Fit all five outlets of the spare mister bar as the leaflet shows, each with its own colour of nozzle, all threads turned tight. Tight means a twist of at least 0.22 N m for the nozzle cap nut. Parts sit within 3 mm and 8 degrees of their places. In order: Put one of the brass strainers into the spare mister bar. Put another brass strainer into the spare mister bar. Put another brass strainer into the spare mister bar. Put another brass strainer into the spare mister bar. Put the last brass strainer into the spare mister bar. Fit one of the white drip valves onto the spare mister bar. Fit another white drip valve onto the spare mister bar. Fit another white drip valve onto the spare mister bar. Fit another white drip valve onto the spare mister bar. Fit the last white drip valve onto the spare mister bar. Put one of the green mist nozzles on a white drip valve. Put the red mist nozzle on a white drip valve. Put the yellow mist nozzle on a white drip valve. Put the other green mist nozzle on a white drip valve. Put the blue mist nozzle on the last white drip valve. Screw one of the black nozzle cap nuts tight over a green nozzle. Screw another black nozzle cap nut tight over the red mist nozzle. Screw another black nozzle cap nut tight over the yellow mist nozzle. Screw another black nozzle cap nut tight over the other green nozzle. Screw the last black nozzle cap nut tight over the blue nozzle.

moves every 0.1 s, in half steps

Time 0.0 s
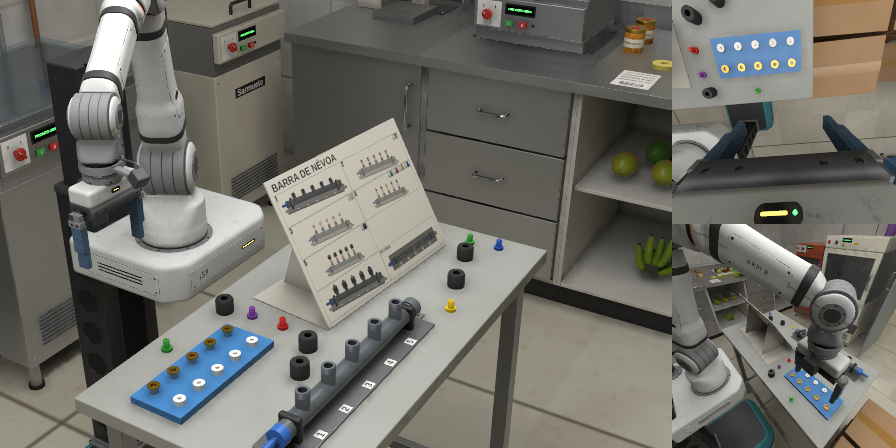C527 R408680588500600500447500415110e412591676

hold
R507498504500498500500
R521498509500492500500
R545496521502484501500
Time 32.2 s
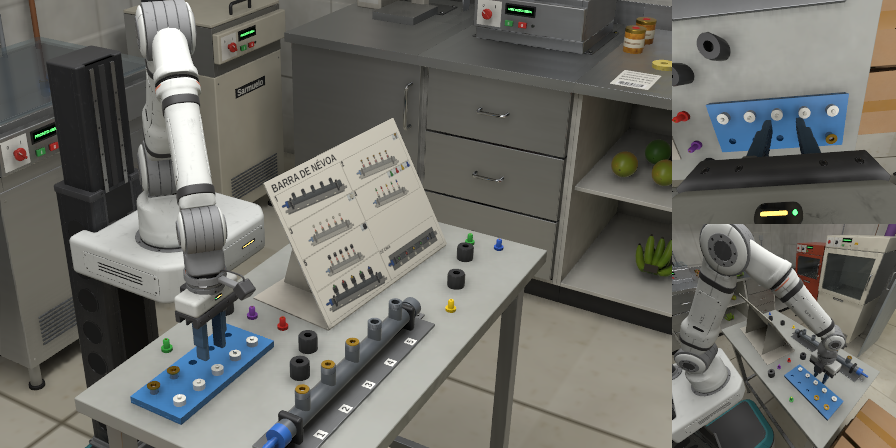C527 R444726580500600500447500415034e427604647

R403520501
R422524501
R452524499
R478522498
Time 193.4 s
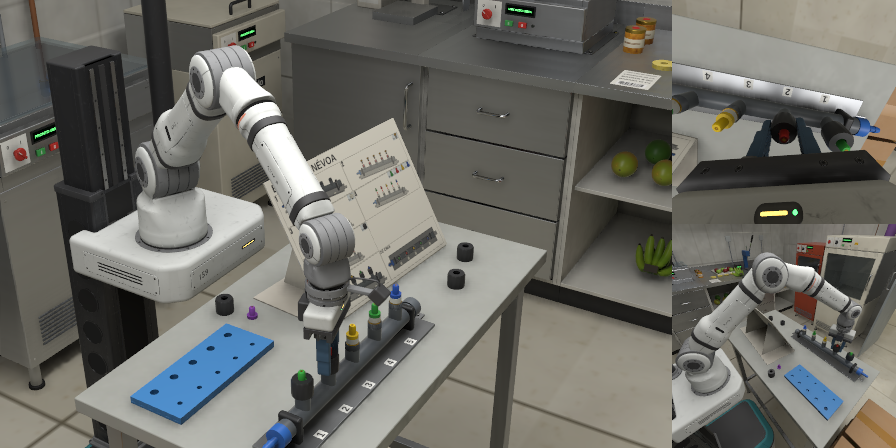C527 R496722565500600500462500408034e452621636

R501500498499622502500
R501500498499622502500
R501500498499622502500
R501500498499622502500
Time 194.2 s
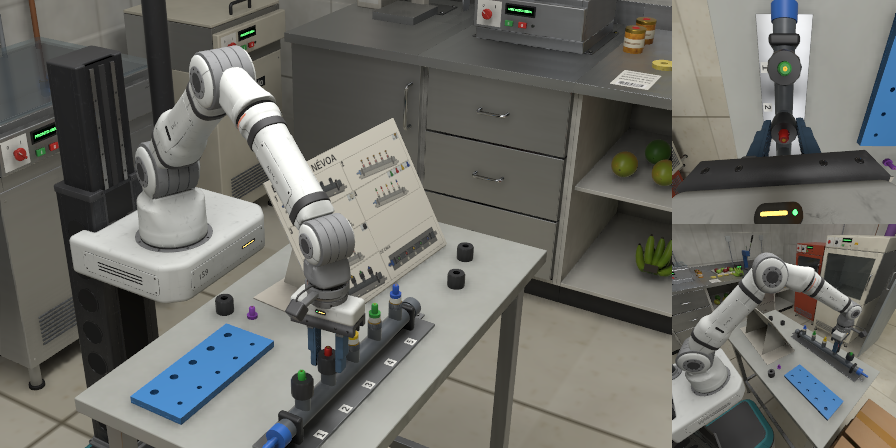C527 R496722565501600500416500555034e452621636

R500500497500616503500
R500500497500584503500
R500500497499552502500
R500500497500534500500
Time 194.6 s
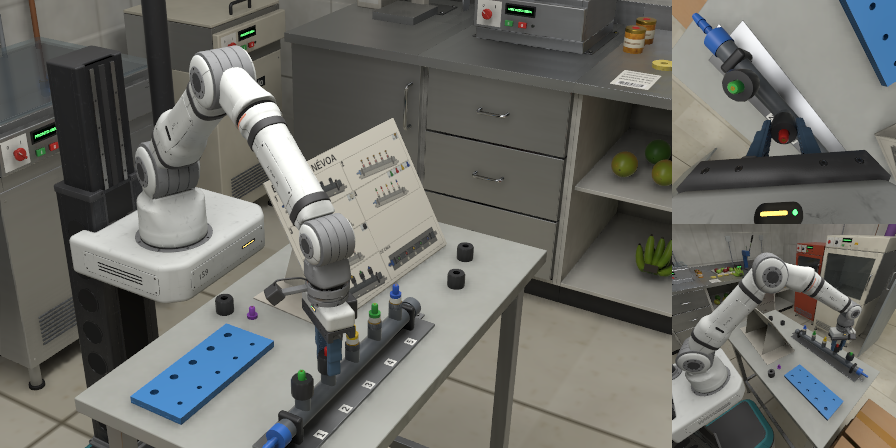C527 R496722565500600500464500593034e452621636

R500500497500530500500
R500500497500530500500
R500500497500532500500
R500500497499532502500
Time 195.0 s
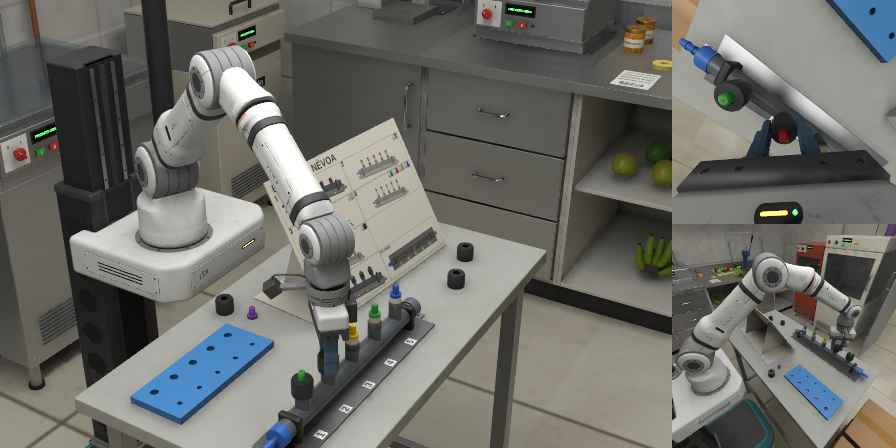C527 R496722565500600500485500599034e452621636

R500500497500530503500
R498500499500524500500
R500500500500494500500
R503500500500486500500
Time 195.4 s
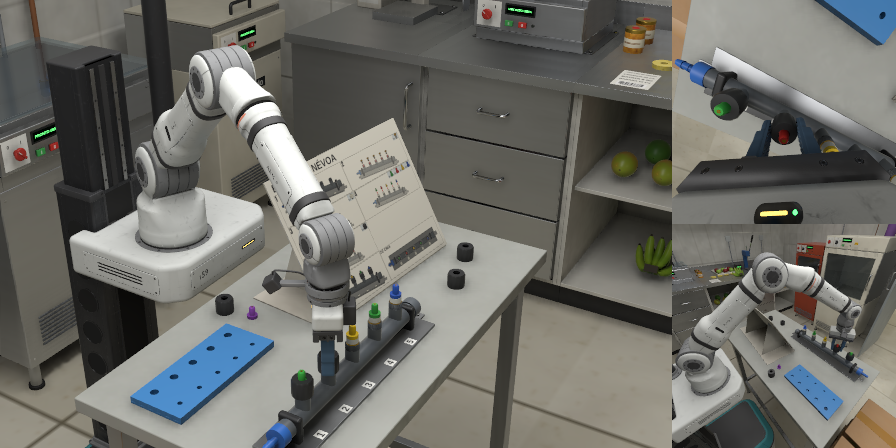C527 R496722565500600500496500600035e452621636

R500500500
R500500500
hold
R500500500500500500513
hold
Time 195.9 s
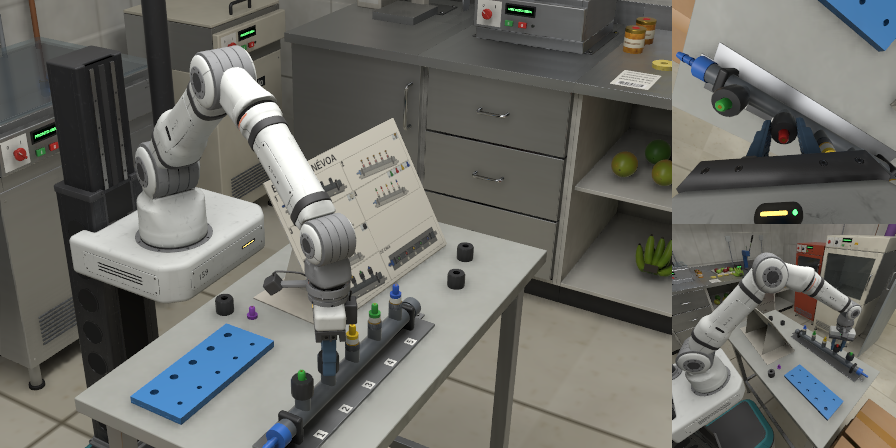C527 R496722565500600500493500600034e452621636

hold
hold
hold
hold
R500484500
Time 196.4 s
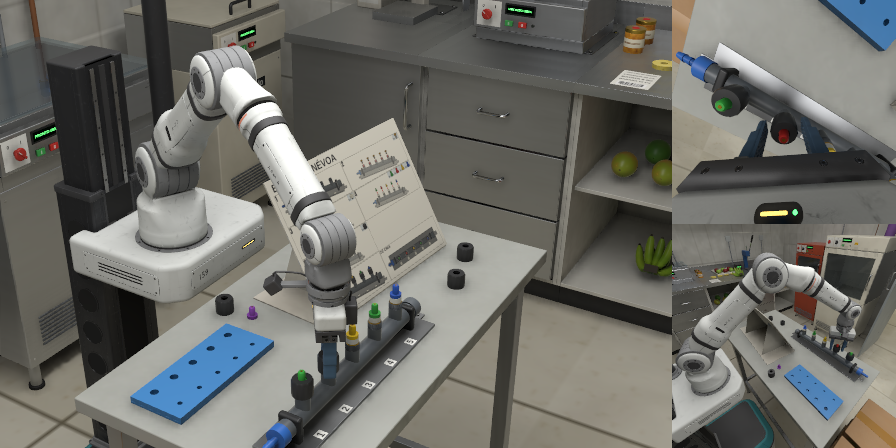C527 R496722565500600500493500600047e452621636

R500468500500498500500
R499448502500488500500
R492438506502476501500
R474454525502454501500
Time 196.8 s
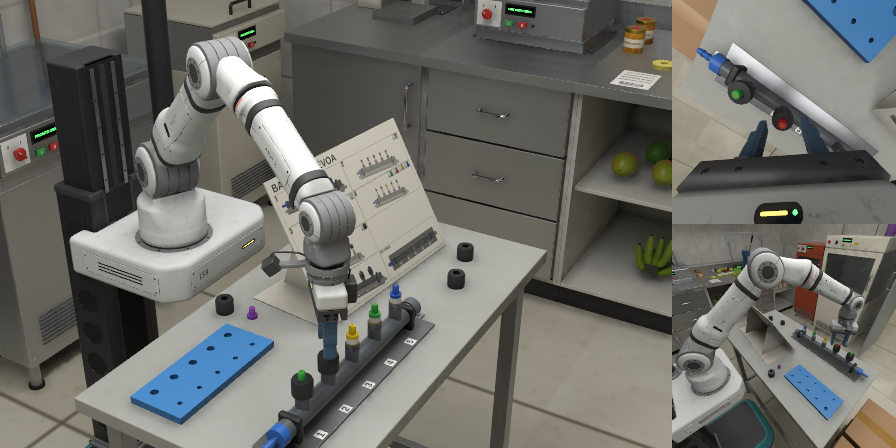C527 R496711565499600500481500598047e450618638

R451480547504434501500
R433504566506420502500
R424516577506412502500
R421524583506406502500
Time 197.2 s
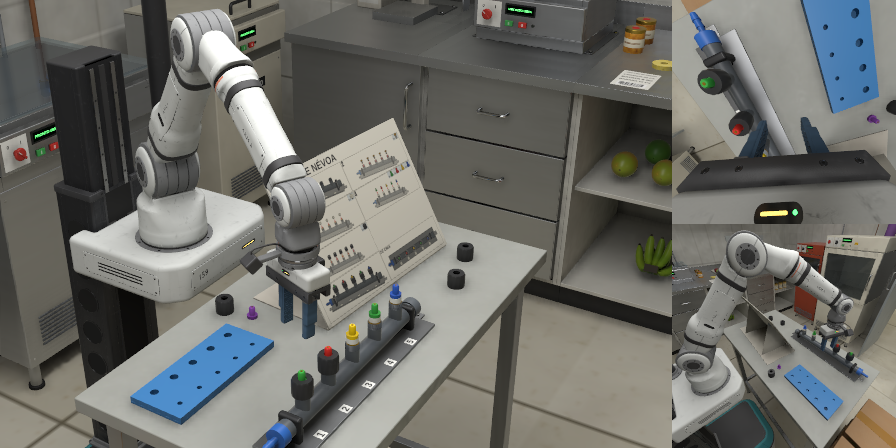C527 R482712580497600502429497571047e443608647

R422524586507406501500
R425524586507406501500
R428524588509406502500
R432524592510408500500
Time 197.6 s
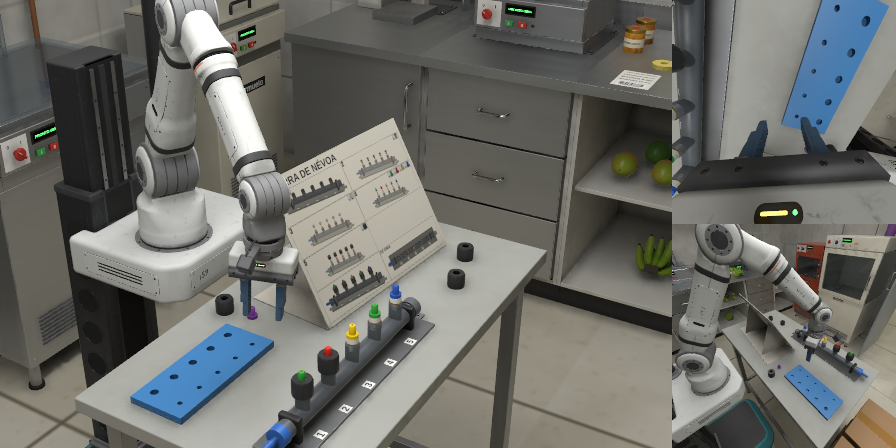C527 R466718598494600504401494510047e435600658

R437524596510408500500
R442524600511406499500
R446524601511408499500
R449524600511414499500
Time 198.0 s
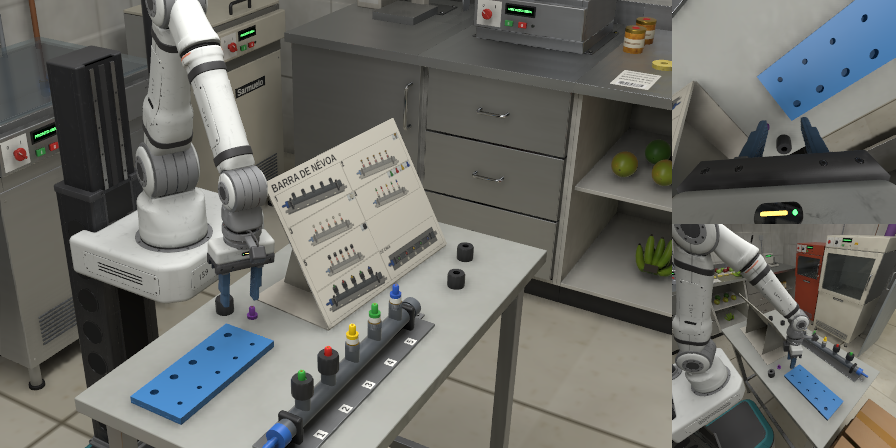C527 R454723619492599506416496447047e429595668

R452524600510424498500
R456524591508444499500
R462526575506464499500
R478528546503482500500
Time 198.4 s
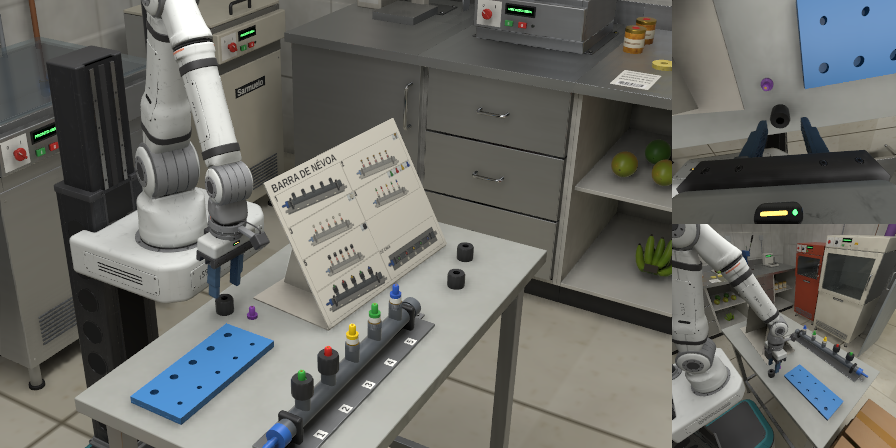C527 R446728636490599508440500420047e425592676

R491526521
R498516506
R499508502
hold
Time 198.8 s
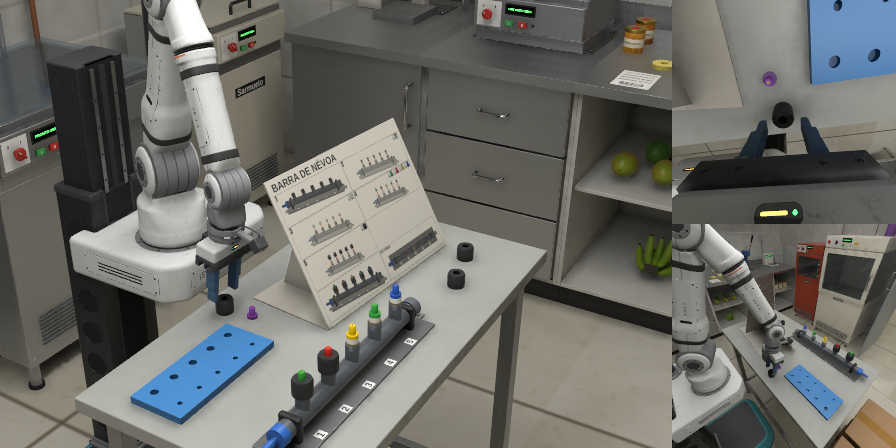C527 R445731638490599508441500419047e426593675

hold
hold
R502510501
R502522501
R502532501
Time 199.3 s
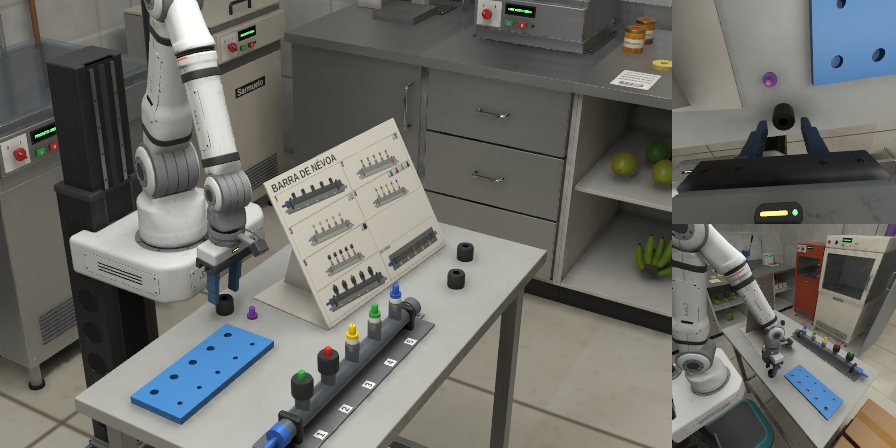C527 R445733638490599508441500419047e428594673

R500534500
R500528500
R501518498
R500508500
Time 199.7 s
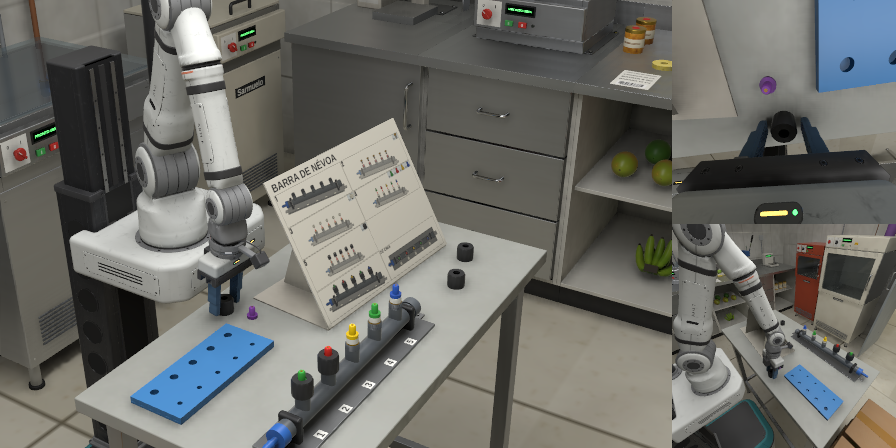C527 R445739638490599508441500419047e431596667

hold
hold
R500500500500502500493
hold
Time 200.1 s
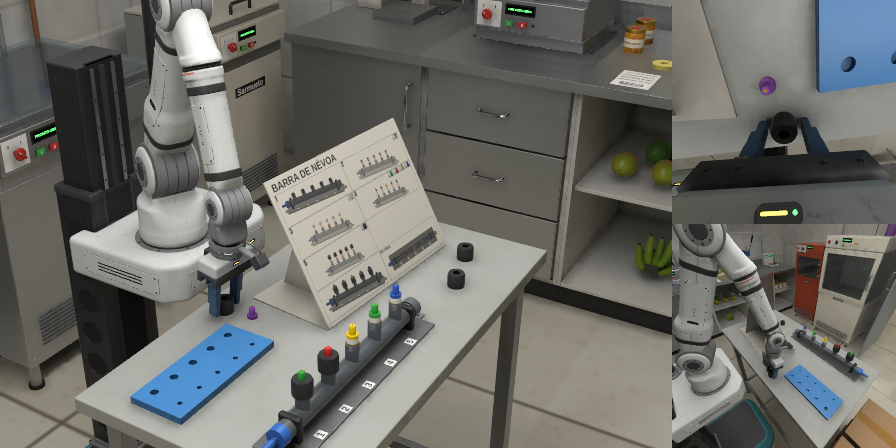C527 R445740638490599508440500420045e432596666

hold
hold
R500500500500500500488
hold
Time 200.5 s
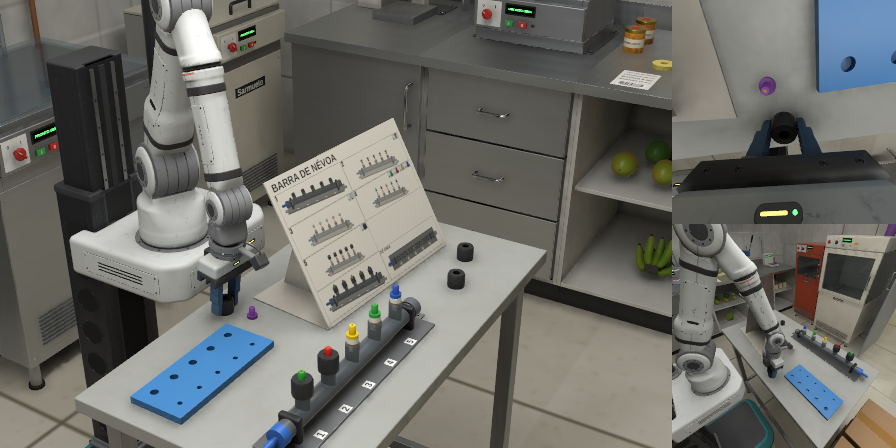C527 R445740638490599508440500420035e432596666

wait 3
R500500500500500500490
hold
hold
R501488496500490500500
R505474491500478497500
R516462471501460496500
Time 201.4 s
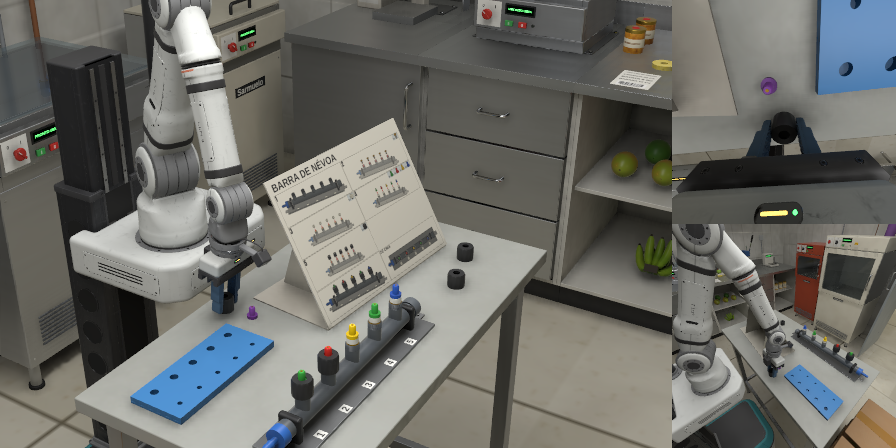C527 R446737637490599507446501416034e430595669

R529458446501442493500
R542460426502426491500
R552464418502416491500
R563466420499410492500
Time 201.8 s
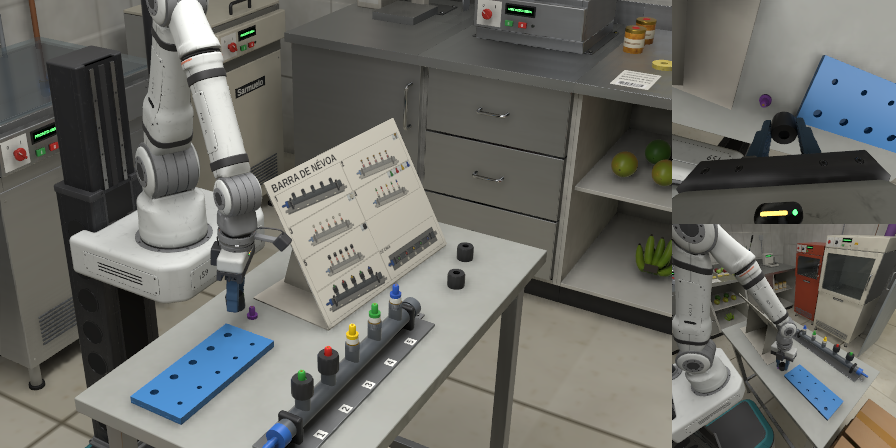C527 R454729624493600504494504400034e430595669

R571466423498408493500
R576466430498410493500
R577466434498410493500
R580466437497410495500
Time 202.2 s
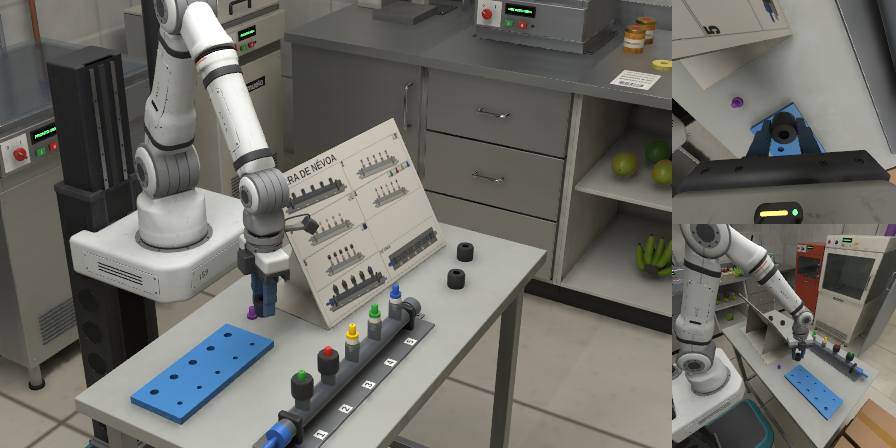C527 R469722608496600499556501417034e435597665

R582466438494410495500
R582466438493410496500
R581466439493410499500
R581464439493410499500
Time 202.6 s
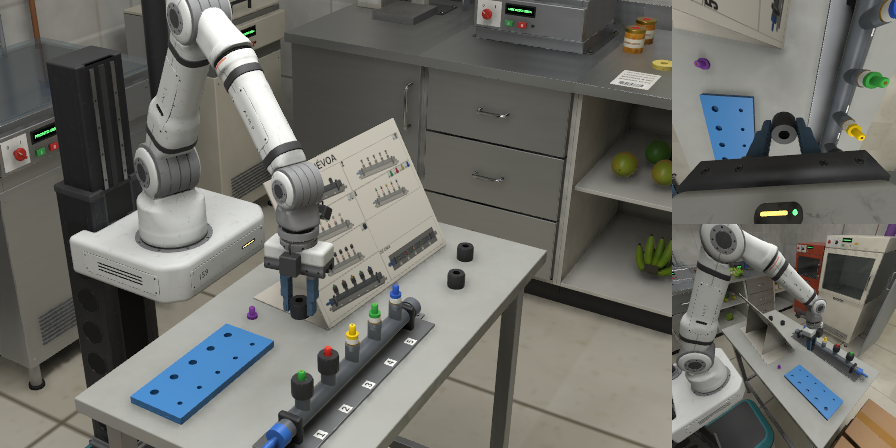C527 R486715595500600494595498468034e441601660

R582466441492410501500
R578468443492418501500
R569476451492430501500
R550496464494450501500
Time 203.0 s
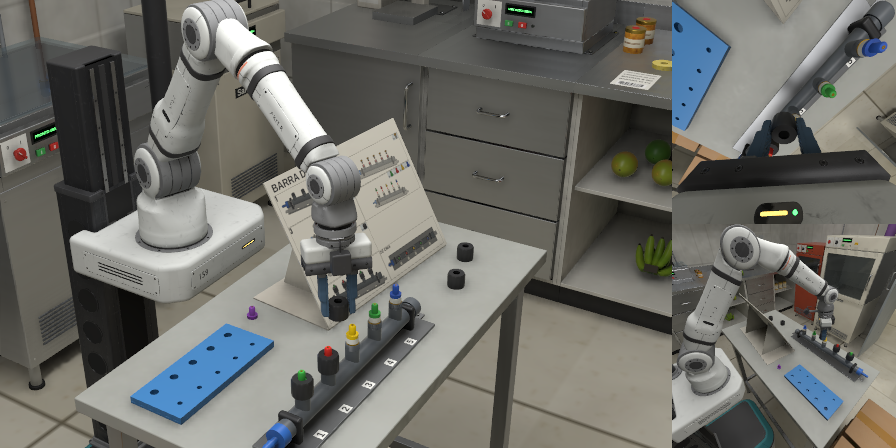C527 R502708584504599490596499526034e448606654

R530518476497470500500
R515526489497486500500
R505524497
R499514502
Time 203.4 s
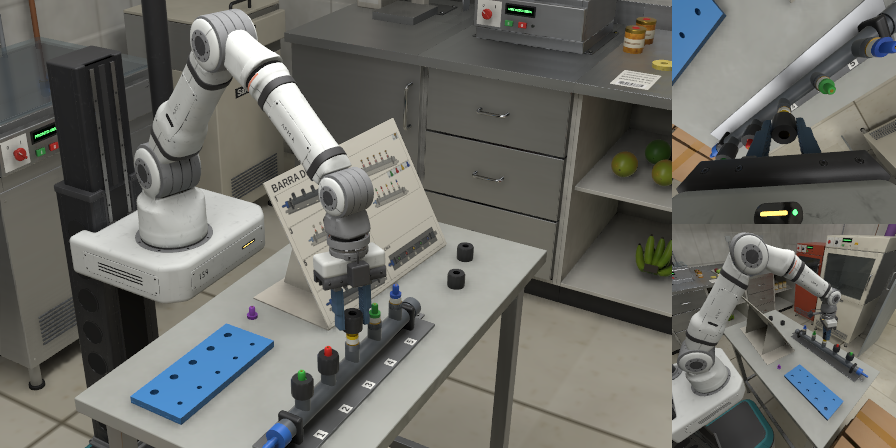C527 R507712580505599488592500540034e451610651

R499508502
hold
hold
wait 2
R500502500
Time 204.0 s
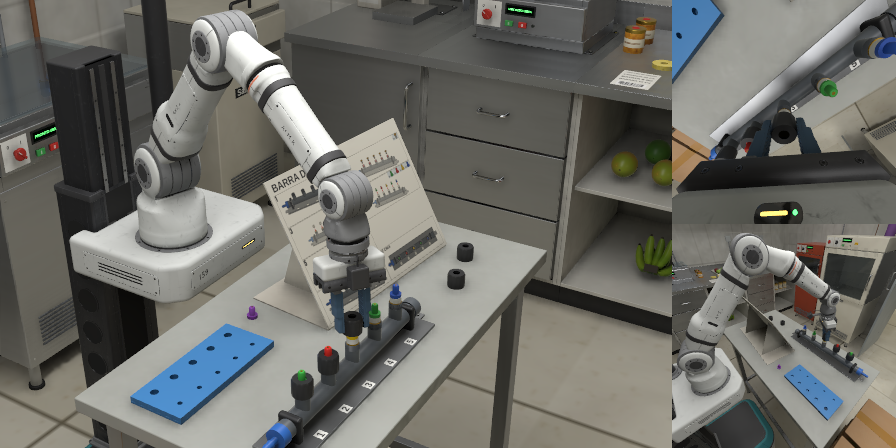C527 R507714580505599488592500540034e452610651

R498504499
R498508499
R500510500
R500512500
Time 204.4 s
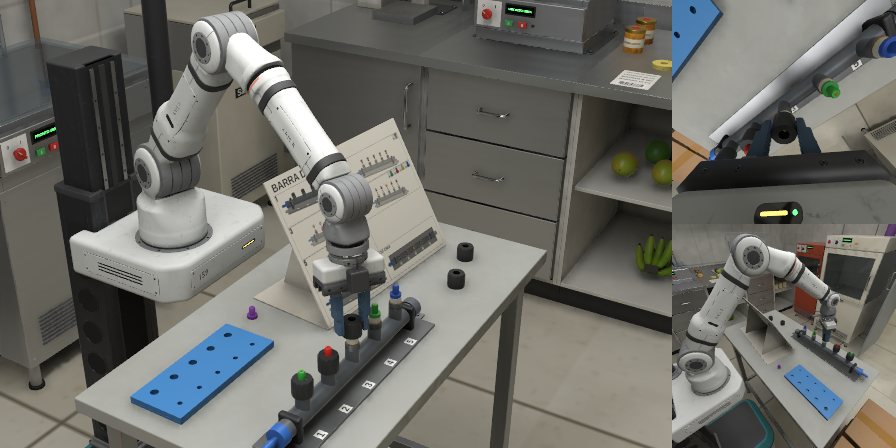C527 R506715580505599488592500540034e452611650

R500512500
R499512502
R500510500
R500510500
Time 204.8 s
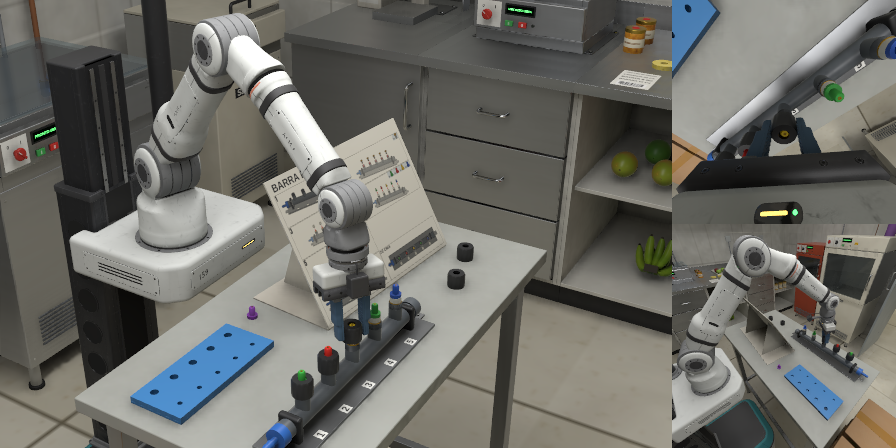C527 R506718580505599488592500540034e453611649

R500512500
R500512500
R500508500
hold
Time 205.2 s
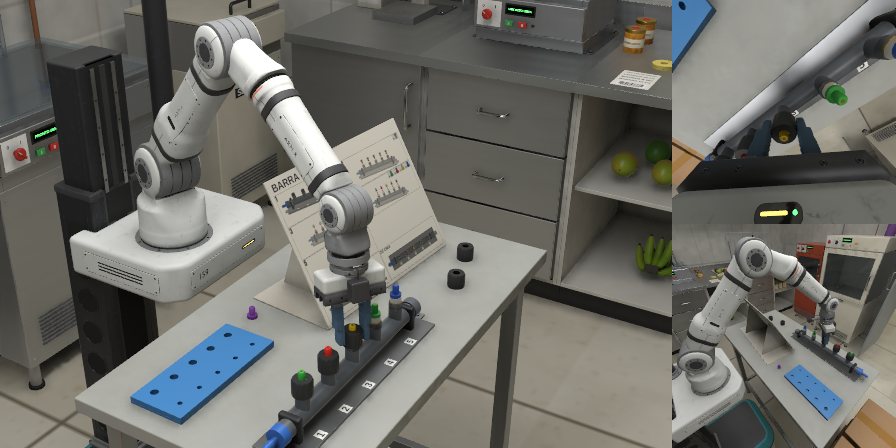C527 R507720580505599488592500540034e453612649

R497502500
hold
hold
R500500500
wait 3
R500500500500500500510
R500500500500500500509
hold
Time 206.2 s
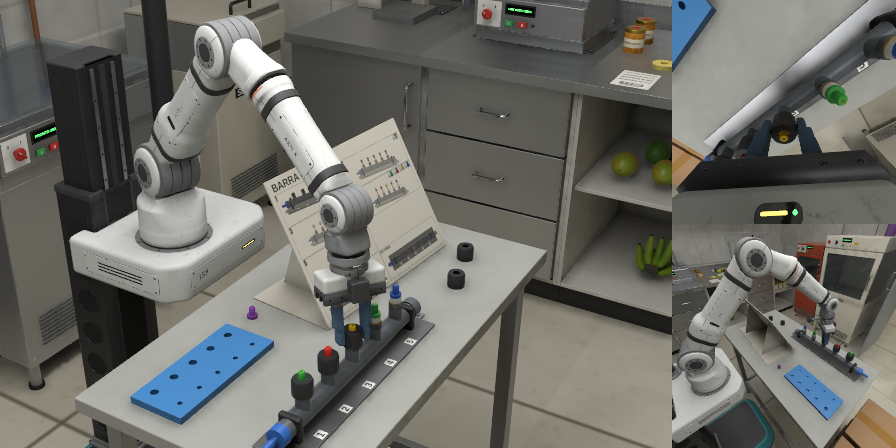C527 R507720580505599488592500540040e453612649

hold
hold
hold
R500500500502500501500
R497500500507500504500
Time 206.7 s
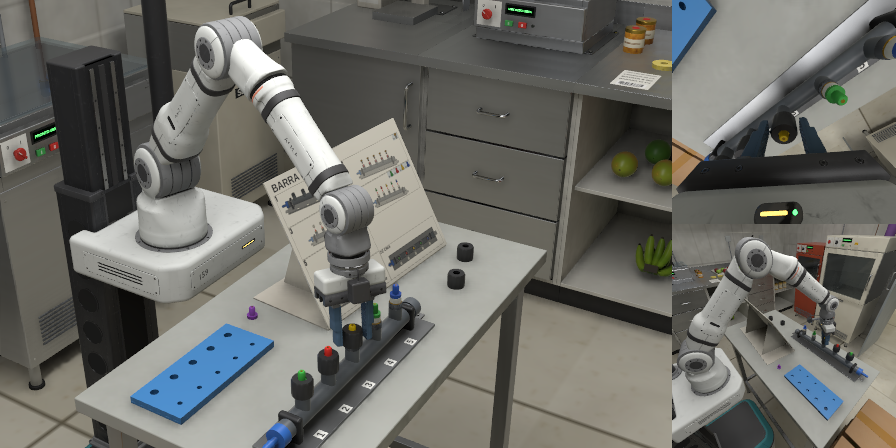C527 R507720580504599489592501540043e453612649

R497500500513500506500
R497502500518500507500
R500502500516500506500
R500500500
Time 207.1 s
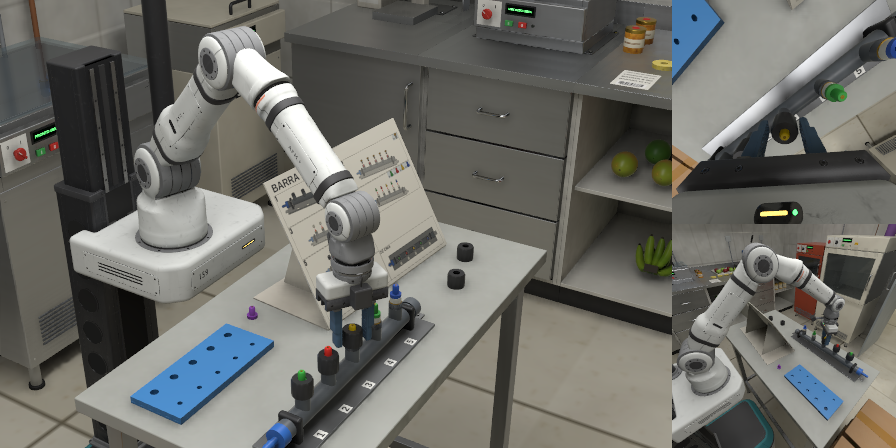C527 R506720580500600499592500540043e455616645

hold
hold
R500500500500500500485
R500500500
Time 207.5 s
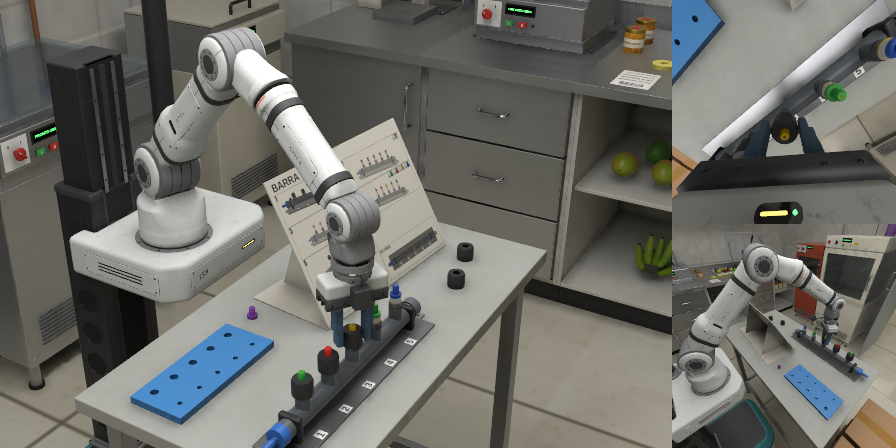C527 R507720580500600500592500540036e455616645

hold
hold
hold
hold
R497500500500548500490
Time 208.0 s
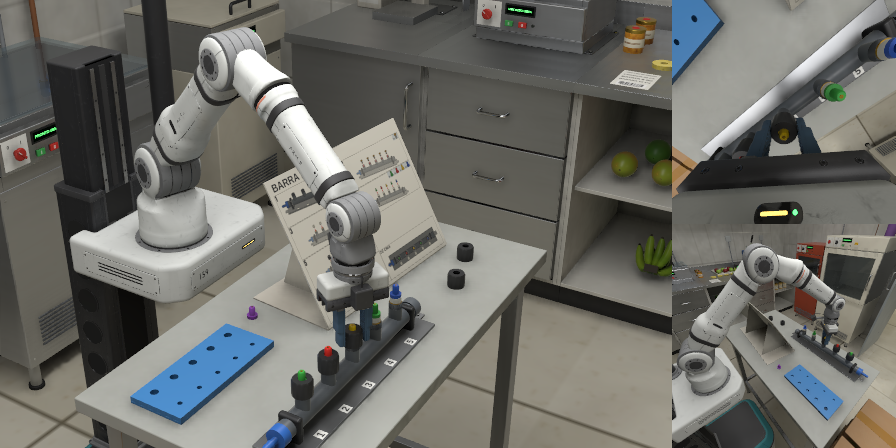C527 R507720581500600500593500537034e455616645

R497500500500598500500
R497500500500622500500
R497500500499624502500
R499500502499624502500
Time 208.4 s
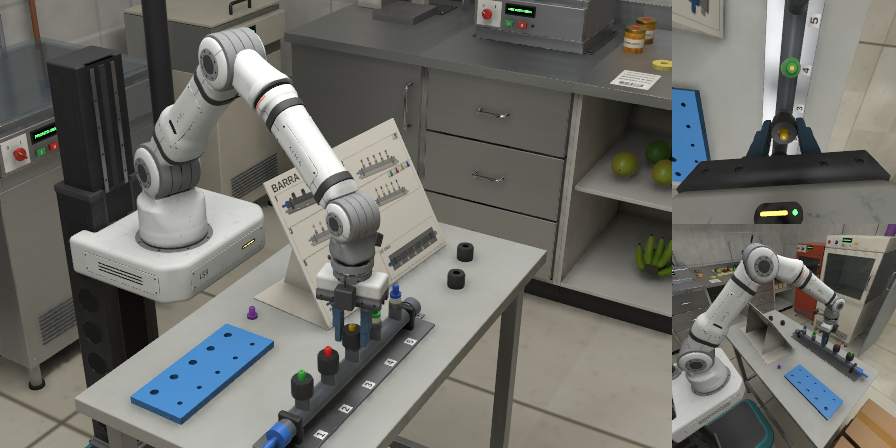C527 R506720581500600500593500464034e455616645

R500500500500624500500
R500500500502624501500
R500500500502624501500
R500500500500624500500
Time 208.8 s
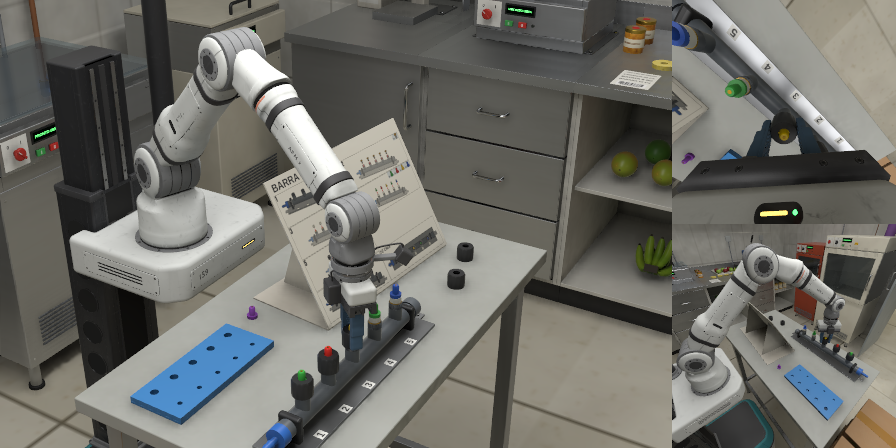C527 R506721581500600500520500402034e455616644

R500500500499624502500
R500500500502624501500
R501500498500624500500
R501500498499624502500
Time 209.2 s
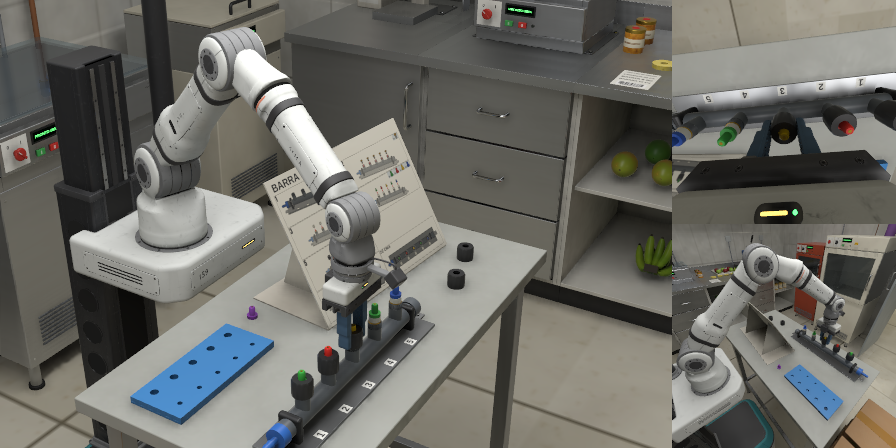C527 R506721581500600500436500423034e455616645

R501500498500624500500
R501500498499624502500
R500500497499624502500
R500500497499624502500
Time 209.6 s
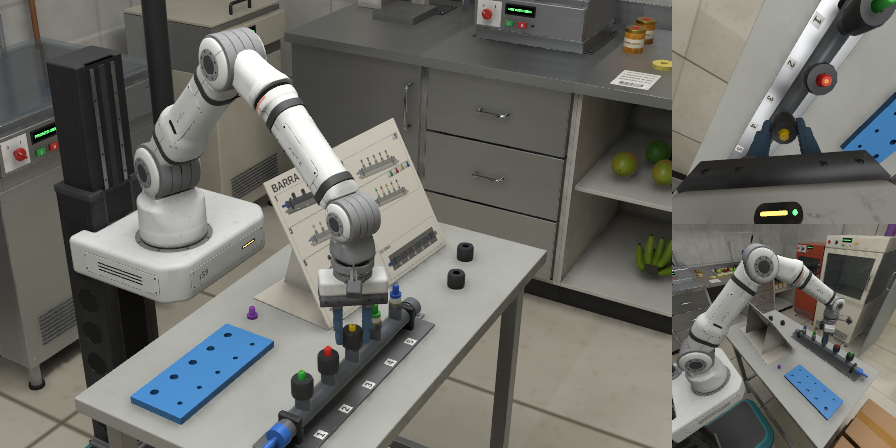C527 R507721581500600500400500502034e455616644

R500500497499624502500
R500500497499624502500
R498500496499624502500
R498500496499624502500
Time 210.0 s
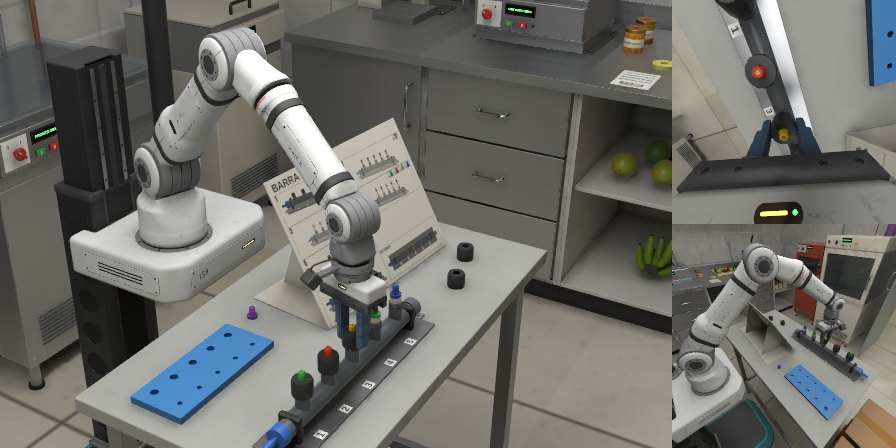C527 R507721581501600500439500579034e455616644

R498500496499624502500
R497500497500622503500
R497500497500622503500
R497500497500620503500
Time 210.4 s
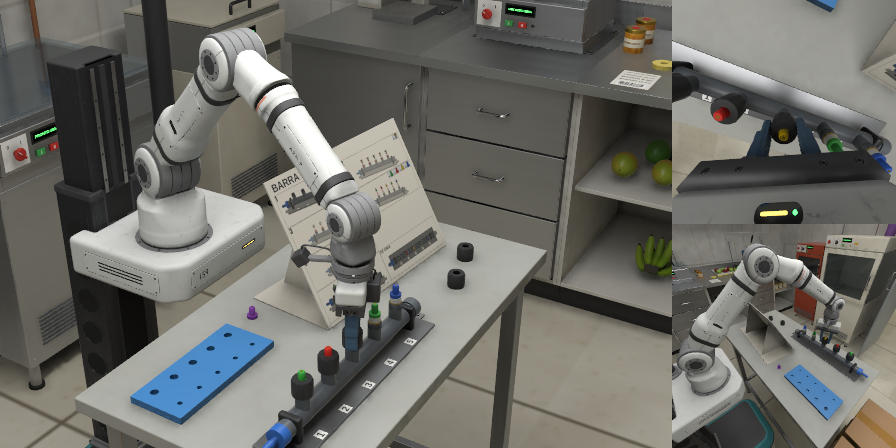C527 R507721581500600500522500597034e456616644

R497500497499608502500
R497500497499568502500
R498500499500526500500
hold
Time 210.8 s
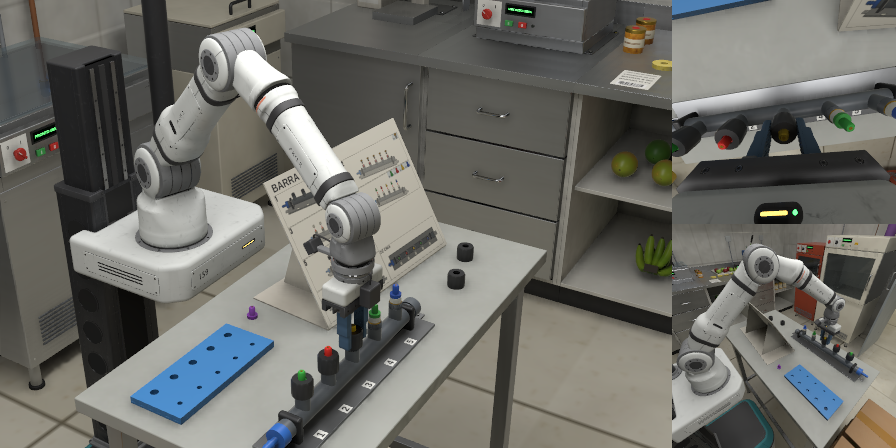C527 R507721581500600500559499581034e455616644

hold
R498500499500500500510
R498500499500500500509
hold
hold
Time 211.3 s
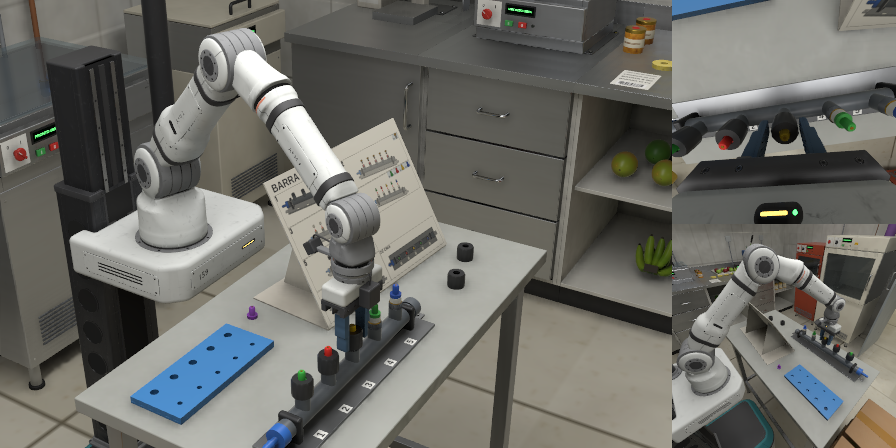C527 R507721580500600500560500580043e455616644

R499500502500492500500
R499498502500450500500
R500498500500404500500
R500498500500382500500
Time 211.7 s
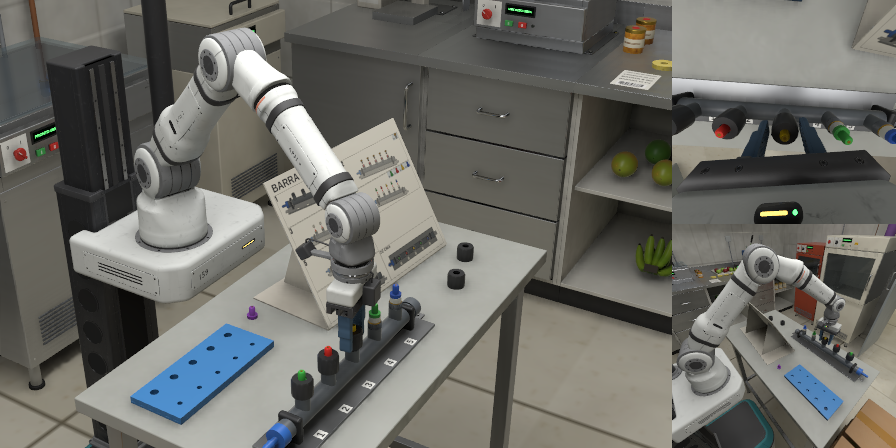C527 R506721580500600500529500596043e455616644

R500500500500378500500
R500500500500376500500
R500500500501376498500
R500500500501376498500
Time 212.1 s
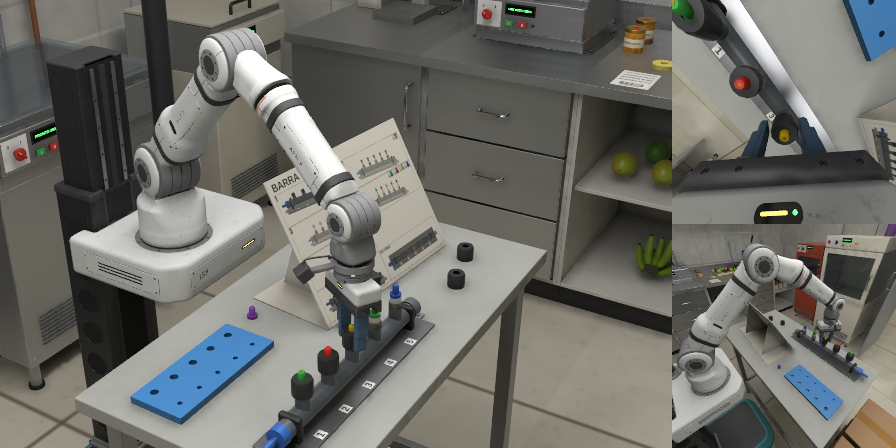C527 R507721580500600500444500583043e456616644

R500498500500376500500
R500498500500376500500
R500500503500376500500
R499500502501376498500
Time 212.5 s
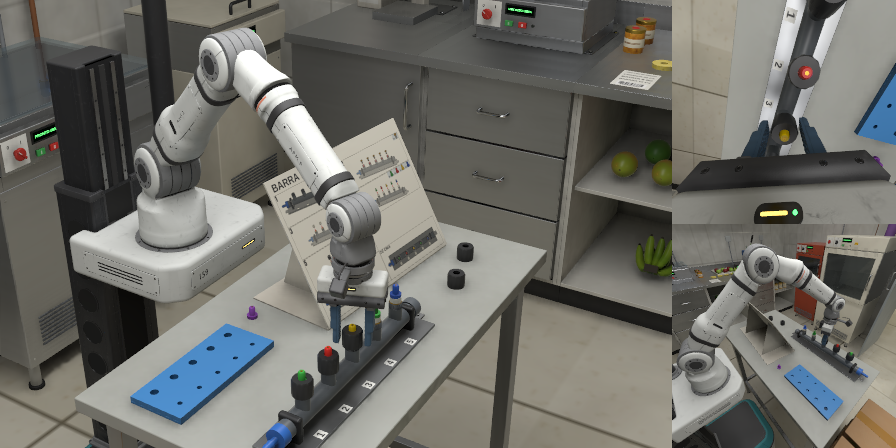C527 R507721581500600500400500508043e456616644

R500500500500376500500
R500498500500378500500
R500500500500378500500
R499500502500376500500
